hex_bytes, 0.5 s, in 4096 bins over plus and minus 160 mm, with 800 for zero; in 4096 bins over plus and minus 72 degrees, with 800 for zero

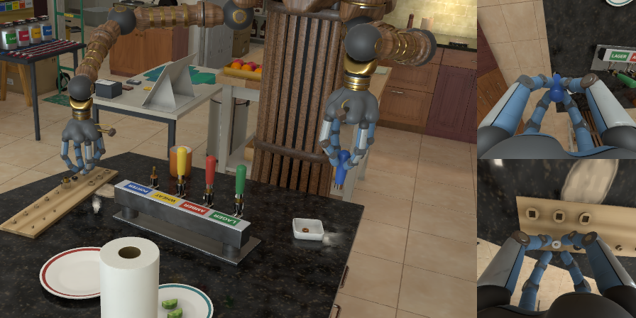R -476 813 1716, 0 100 0, -84 0 -54, 33, tips 0 -26 179, 26 0 179, 0 26 179, -26 0 179. L 294 500 1197, 0 100 0, -94 0 -34, 22, tips 0 21 178, 20 0 179, 0 -21 179, -21 0 178. Base. Camera 860, 3 40 92, 100 -8 0

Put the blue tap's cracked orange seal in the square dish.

B766B04EE7F98036C5D3F8008008008008008008008008008008008007FE8047FF800800800F66800800800800800800800800800800800800800800800
